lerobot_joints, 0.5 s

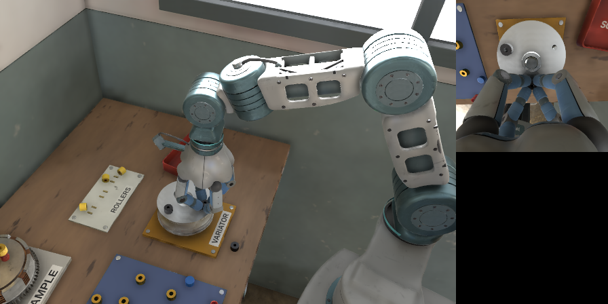R joints 92 -113 22 96 0 62 144, 429 -25 85, 0 0 -100, -55 -83 0, 12, tips 0 -15 156, 16 0 157, 0 15 156, -14 0 156. Torso joints 486. Camera 130 449 764, 34 -64 -69, -86 -52 5
{"j1.pos": 91.9, "j2.pos": -112.6, "j3.pos": 21.6, "j4.pos": 96.1, "j5.pos": 0.4, "j6.pos": 62.3, "j7.pos": 143.8, "grip.pos": 7, "thumb_x.pos": 0.0, "thumb_y.pos": -15.4, "thumb_z.pos": 155.6, "index_x.pos": 15.9, "index_y.pos": 0.0, "index_z.pos": 156.5, "middle_x.pos": 0.0, "middle_y.pos": 15.1, "middle_z.pos": 156.1, "ring_x.pos": -14.5, "ring_y.pos": 0.0, "ring_z.pos": 156.3, "t1.pos": 485.7}

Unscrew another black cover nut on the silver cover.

{"j1.pos": 89.4, "j2.pos": -110.1, "j3.pos": 20.3, "j4.pos": 98.5, "j5.pos": -0.5, "j6.pos": 61.1, "j7.pos": 90.7, "grip.pos": 0, "thumb_x.pos": 0.0, "thumb_y.pos": 3.7, "thumb_z.pos": 144.6, "index_x.pos": -15.4, "index_y.pos": 0.0, "index_z.pos": 134.1, "middle_x.pos": 0.0, "middle_y.pos": -14.9, "middle_z.pos": 136.1, "ring_x.pos": 15.5, "ring_y.pos": 0.0, "ring_z.pos": 135.3, "t1.pos": 486.2}
